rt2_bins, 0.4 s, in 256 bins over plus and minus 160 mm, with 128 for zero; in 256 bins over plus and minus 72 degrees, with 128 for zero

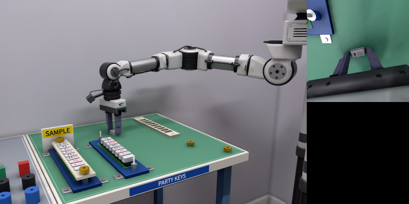R 804 273 839, -3 0 -100, 92 -40 -3, 43. Base. Camera 239 1177 1186, 39 -89 -22, -92 -40 -1

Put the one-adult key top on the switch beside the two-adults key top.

0 128 128 127 128 128 128 173 128 128 128
